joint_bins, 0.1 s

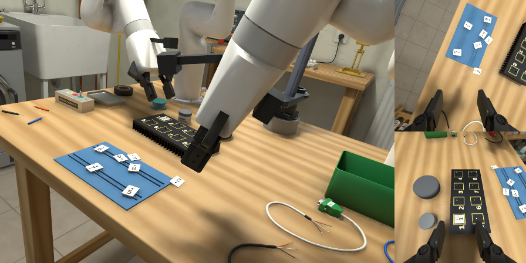R joints 5 12 -30 156 -118 -51 12, 302 -227 92, 8 64 -76, 100 -8 3, 52. L joints 0 12 27 126 20 33 -54, 507 65 124, 5 -34 -94, -90 -42 10, 59. Camera 819 267 304, -75 -52 -40, -61 77 15

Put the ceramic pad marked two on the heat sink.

122 128 121 120 115 119 131 229 125 136 139 133 143 111 106 95
